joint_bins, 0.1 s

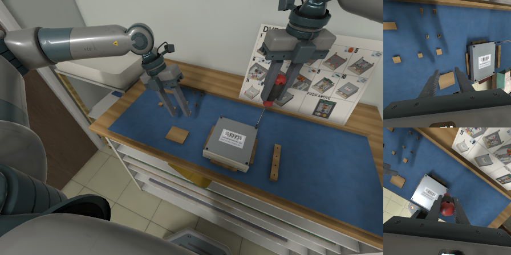R joints 102 20 -82 100 -77 100 -123, 561 -32 203, 2 0 -100, 41 -91 1, 31. L joints 93 63 -91 120 -75 71 54, 506 238 79, -1 -40 -92, -2 -92 40, 50. Torso joints 589. Camera 126 32 510, 59 25 -77, 39 -92 0

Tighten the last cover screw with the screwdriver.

127 128 128 129 127 128 121 45 128 128 128 128 128 128 128 100 128
